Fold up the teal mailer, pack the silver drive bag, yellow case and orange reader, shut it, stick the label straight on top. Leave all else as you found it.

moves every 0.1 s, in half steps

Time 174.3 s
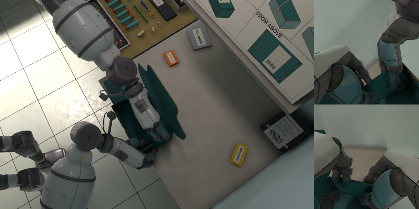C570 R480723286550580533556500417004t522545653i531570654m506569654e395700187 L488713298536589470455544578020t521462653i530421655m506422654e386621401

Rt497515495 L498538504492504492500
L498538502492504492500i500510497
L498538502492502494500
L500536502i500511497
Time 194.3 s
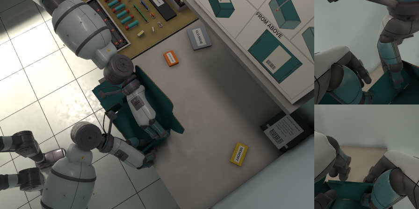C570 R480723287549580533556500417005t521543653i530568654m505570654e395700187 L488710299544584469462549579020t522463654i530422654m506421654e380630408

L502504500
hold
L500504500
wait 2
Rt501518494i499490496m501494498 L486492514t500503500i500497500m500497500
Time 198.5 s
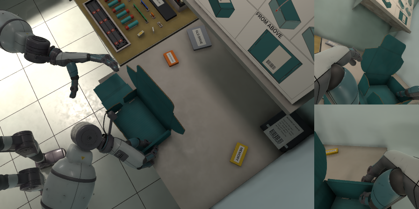C570 R480724286549581533556500417003t523545653i535567654m507569654e395700187 L429704343551542425415513449119t521537638i530348639m506348639e280691428

Ri494480490m500487494 L500520510478484510500
L508530510484488506500
L518536508492492504500
L530538502496496502500
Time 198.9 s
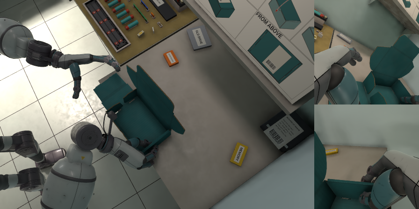C570 R480724286549581533556500417003t523545653i535567654m507569654e395700187 L431709346556536425420501440119t521537638i530348639m506348639e277698422

L536538496
L538536494
L540536492e536518484
L540536492
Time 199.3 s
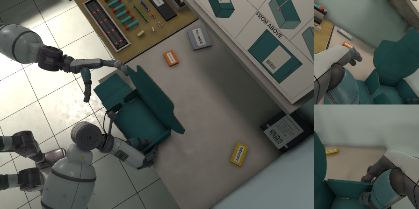C570 R480724286549581533556500417003t523545653i535567654m507569654e395700187 L439717345556535425420501440119t521537638i530348639m506348639e284703417

L536534494
L524520496
Rt505536484i494479490
hold
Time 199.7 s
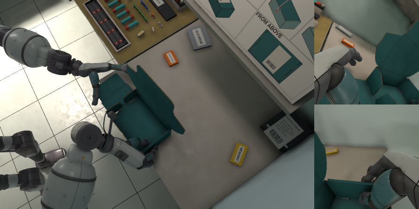C570 R480723286549581533556500417003t523545653i532567654m507569654e395700187 L445722344556535425420501440119t521537638i530348639m506348639e288706415

hold
hold
hold
hold
L500498500
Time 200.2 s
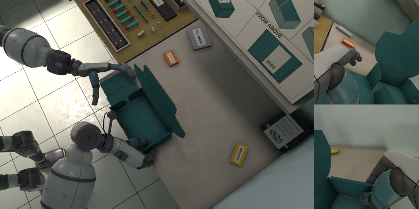C570 R480723286549581533556499417003t522545653i525568654m506568654e395700187 L445722344556536425420501440119t521537638i530348639m506348639e288706415

hold
hold
Rt505536484m500489495
hold
L516502492500504500500
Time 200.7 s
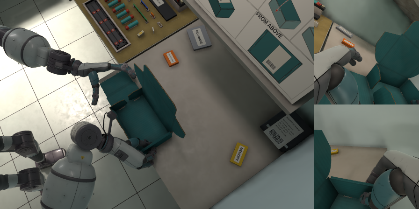C570 R480723286549580533556499417003t522545653i525568654m505568654e395700187 L445722343556536425420501440119t521537638i530348639m506348639e288705415

L542502478500508500500
L556502468500510500500
L550504462500508500500
Rt504536484i504477490m501490495 L540504460
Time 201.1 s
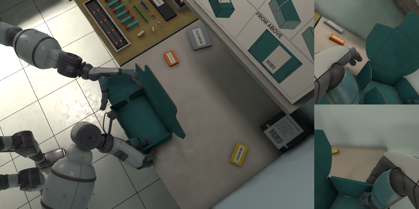C570 R480723286549581533556499417003t522545653i525568654m505568654e395700187 L455722336551535422416501445119t521537638i530348639m506348639e300705414

L532504456
L522502468t500497503i500505504m500504503e528510480
Lt500493505i500509507m500507506e514500496
L500500500t500490507i500511508m500510508
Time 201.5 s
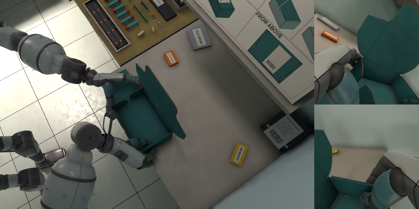C570 R480723286550580533556499417003t522545653i525568654m505568654e395700187 L459722331552535422416501445119t521534640i530352642m506353643e306707410

L498500502t501500500i500501500m500511508
Rt503536484i504476489 L498498502500502500500t501504497m500511508
L498498500m500511507
R500506500498500500500 L498498504t500502498i500501501m500501500
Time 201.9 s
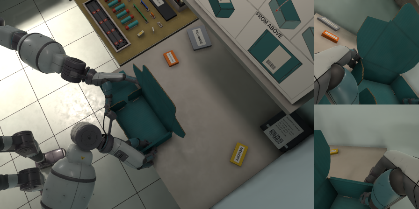C570 R480723286549581533556499417003t522545653i529568654m505568654e395700187 L458722331551535422416501446119t522536639i530353642m506365653e306706411

R500506502494500498500t502536484i501478489 Lt500489506i499509505m500502499
R500508502492500496500 L498498504t500476511i499518507m500506499
R498510502490500494500 L498500504t501467512i499523507m500512501
R498512502492500496500t502535484i504476489 Lt501473509m500512501
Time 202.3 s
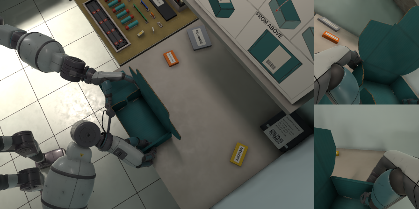C570 R480723287553580528556492418003t522545653i525568654m505568654e396700188 L457722332551535421416501446119t522519647i530368648m506368651e305706412

Lt501476506i500515505m500515503
R500510500 Lt500477505i500514505m500516503
Rt500535485i500476489 L502504502t500476504i499516505m500517503
Lt499473504i499518505m500519503
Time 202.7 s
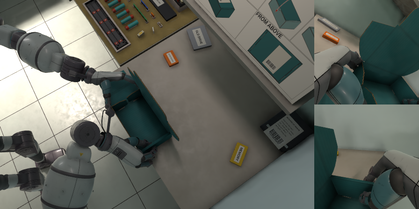C570 R480724286552581527556492417003t524545653i532568654m505568654e396700189 L457722332551535422416502446119t523517649i530368650m506368653e305706412

Rt498535485i498477490 Li499519506m500520503
Rt497535484i496479490
hold
Ri491481491
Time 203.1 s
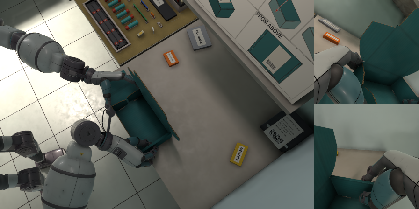C570 R480724286552581527555492417003t524545653i535569655m505568654e396700189 L457722333552535422416502445119t523517649i530367650m506369654e305707411

Rt499518493i496490496m501495497
Rt501499500i503498500m500499500
Ri505499500m500499500
Rt501499500i504500500m500500499
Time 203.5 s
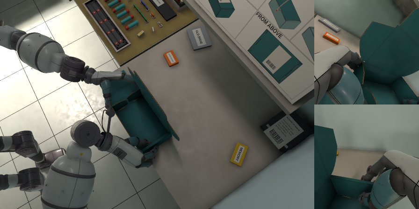C570 R480724286552581527556492417006t525543653i537570655m505569655e396700189 L457722333552535422416502445119t522517649i530367650m506369654e305707411

Rt500499500m500501499
Ri501501500m500502500
Rt498496500i500505499m500506500 Lt498475504m500521502
Rt497492500i496510499m500509501
Rt496488499i494512499m501511500
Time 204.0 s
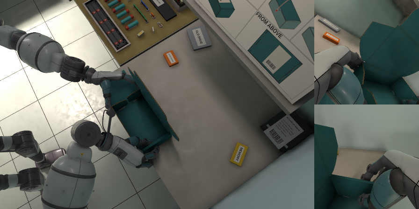C570 R480724286552581528556492418012t525541654i538573655m505573654e396700189 L457722333552535422416502445119t522517649i530367651m506369654e305706412

Rt495487499i494509500m501508500
Rt496490499
Rt496493499i497501500
Rt497497500
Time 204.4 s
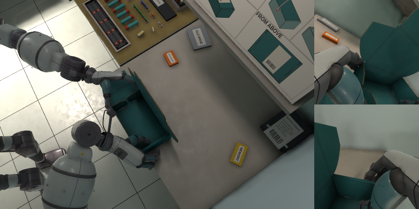C570 R480724286552581527556492417035t521528652i531583654m506583654e396700189 L457722332551535421415502447119t522518649i530368651m507369654e305705413

hold
Rt498501500
Rt499502500
Rt499503500
Rt500503501
R512492508502500510500t500503501
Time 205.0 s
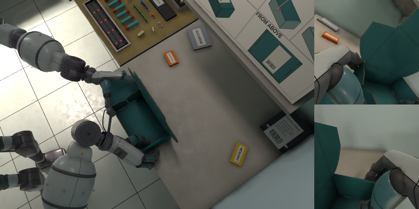C570 R480724287551582527556493417034t520529653i530583654m506583654e396700189 L457722332550535421415502447119t522518649i530368651m507369654e305705413

R532472524506500532500t500503500e540486542 Lt498475504i499518504
R538452522516500540500t501503500e542480538
R524440500532500536500e516484500
R510448480540500526500t501504500i500498500m500497500
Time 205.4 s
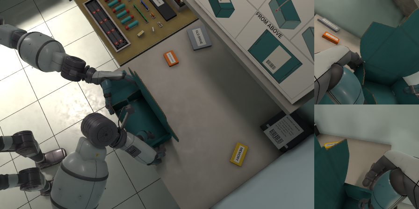C570 R485714289529586542554521419030t521533653i530583654m506583654e402697194 L458722333551535421416502446119t522518649i531369651m507369654e305706412

R508466476536500518500t501505500i500497501m500496501
R508486482526500512500t501505500
R510498488516500508500t500504500i500496500m500496500 Lt498476504i499517504m499521502
R508502492510500504500i500498499m500499499
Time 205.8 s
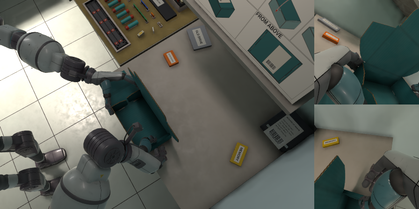C570 R487711286522580557552540424020t521538653i530580655m506578655e398698189 L458722332551535422416502446119t522518649i530369651m506370655e305706412

Rt500505499i500495499m500497499
Rt500499500i500501500m499500500
Rt500503499i500498500m500499500
Rt500499500i500500501
Rt500501500i500499500
Rt500505499i500497499m500498500
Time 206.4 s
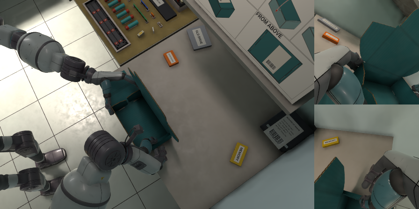C570 R487711286522579557552541425016t521540653i530577655m506577654e398698189 L458722332551535422416502446119t522518649i530369651m506370655e305706412

R498502502t500499501i500499500m500500501
hold
Rm500501500
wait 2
R502502498
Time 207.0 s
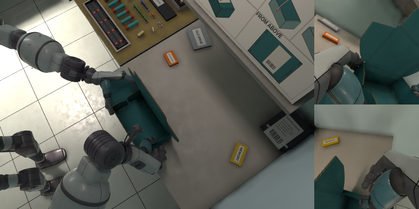C570 R486711286522579557552541425017t521540654i530576655m506577654e398699189 L458722332551535422416502446119t522518649i530369651m506370655e305706412

R504504496 Lt497477504i500516504m499522502
R504514496
R502526498
R500532500e492504496
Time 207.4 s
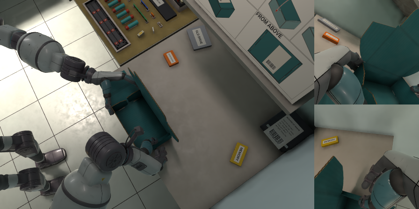C570 R487713286522579558552541425018t522538654i530576655m506577654e397699188 L458722332551535422416502446119t522518649i531369651m506370655e305706412

R500538500t499501499e494504496
R502536502t497503499
Rt495508498
R504506500498502500500t497511498
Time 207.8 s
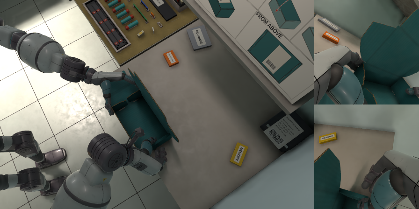C570 R487718286521579558552541425025t522531654i530576655m506577654e396700187 L458722332551535422416502446119t522519649i531369651m507370655e305707412

Rt499512498
Rt499513497
Rt500513497
Rt500514497
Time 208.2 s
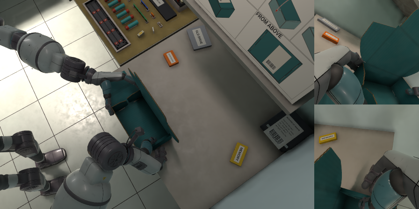C570 R487718286522579557551541424022t520534654i530576655m506577654e396700188 L458722332551535422416502446119t522518649i531369651m507370655e305706412

hold
R502498492t501514497
R500474488t501514497
R500454486500504500500t501515496
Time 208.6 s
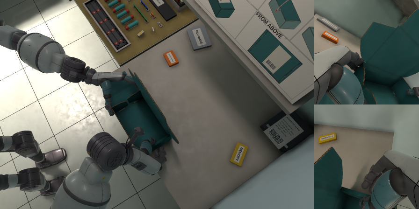C570 R486716286521579557551541424019t519537654i530576655m506577654e396699188 L458722331551535421416502446119t523519649i531369651m507370655e305706411

R502460488t502514496
Rt503515496
Rt504515496
Rt505515496
R504496492t505516496
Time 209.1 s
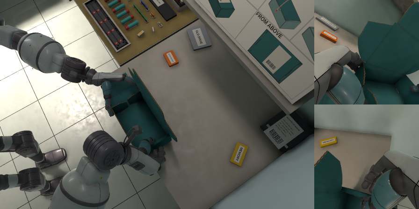C570 R486712286522579557550541424019t519537654i530576655m506577654e397699188 L458722331550534421415501447119t525519649i531369651m507371656e306706412

R502506494t505516496
R500518498t505516496 Lt493477503
R500522500t505516496
R500520502t504513496i500502500m500501500
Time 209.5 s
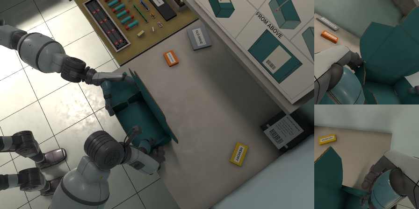C570 R485715286522579557550541424015t521541653i530576655m506577654e396700189 L458722331551535421416502447119t525519649i531369651m507370656e306706412

R498512502t504507497i500505500m500505500
R498504504t503502497i500506500m500506500e502496498
Rt503499498i500505500m500506500e504494498
Rt501497499m500503500
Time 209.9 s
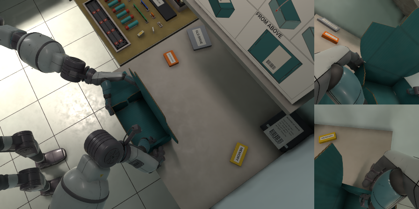C570 R485717288523579557550541424020t523542651i530582655m506583654e396700189 L458722332551535422416502446119t523518649i531369651m506370655e305706412

Rt501497500m500501500
Rt500496500
Rt500496501
Rt499496501
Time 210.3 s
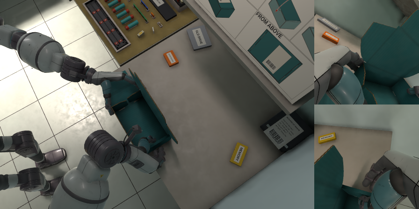C570 R485717287523579557550541424025t524538651i530583655m506584654e396700189 L458722332551535422416502446119t522518649i531369651m506370655e305706412

R496502500498500498500t498496502
R482500500492504486500
R468498500484508474500t498498501
R466502502480508472500
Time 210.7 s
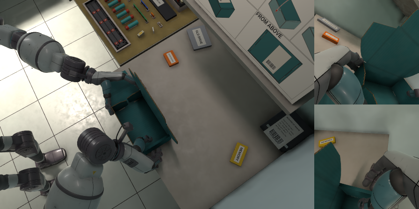C570 R481717287532580551551531420030t522533653i530583655m506584654e394701188 L458722332551535422416502446119t522518649i531369651m506370655e305706412

R474510506478504474500
R484524508474502476500
R494532508474500480500t500502500i500497500m500498500e506502512
R500522504484500490500t500505500i500494500m500495500
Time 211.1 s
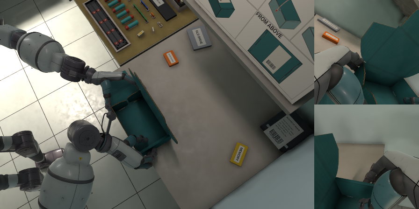C570 R478720287546580538553509416030t521533653i530583655m506584654e393703189 L457722332551535422416502446119t522518649i531369651m506370655e305706412

R502508498
R502502496500500500500t500504500i500494500m500495500
R502502496t500504500i500500499m500495500
R504500496t500504500i500501500m500495500
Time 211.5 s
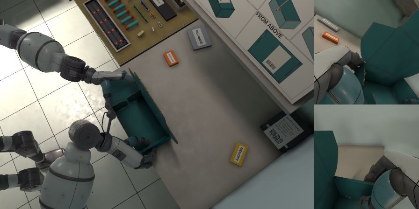C570 R479722287548581534553504415019t522538653i530577655m506578655e393702189 L458722332551535422416502446119t522518649i531369651m506370655e305706412

R504500496502500502500t500504500m500500499
R504500496t500504500i500501500m500501500
R504500496t500504500m500502500
Rt500499500i500499500
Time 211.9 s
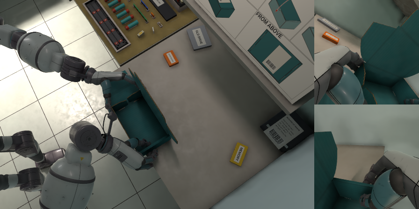C570 R479722286548581535553505415015t522542653i530579655m506577654e393702188 L458722332551535422416502446119t522518649i531369651m506370655e305706412

Rt501508497i500493498m500497499
Rt502521492i500485495m500493497
Rt504533486i499479492m501489495
Rt504531486i499482493m501491496
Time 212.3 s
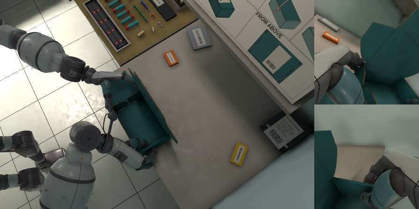C570 R479722286548581535553505415004t522548651i529572652m506573653e393702188 L458722332551535422416502446119t522518649i531369651m506370655e305706412

R500502498
R500506498496500496500m500492497 Li499514503
R500510500492500494500i500482493
R500510500
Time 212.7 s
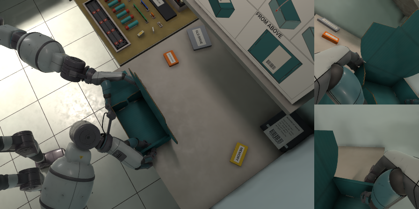C570 R479722286550580532553500415003t522549651i529572653m506573653e393702189 L458722332551535422416502446119t522518649i531369651m506370655e305706412

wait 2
R502508498 Lt500485503i499510503m500516502
Lt499496501i500503501m500505501
Lt500501500i500499500m500499500
Lt499501499
Li500500499m499500499
Lt499500499i500500499m499500499
Lt497502498i499497497m500497498
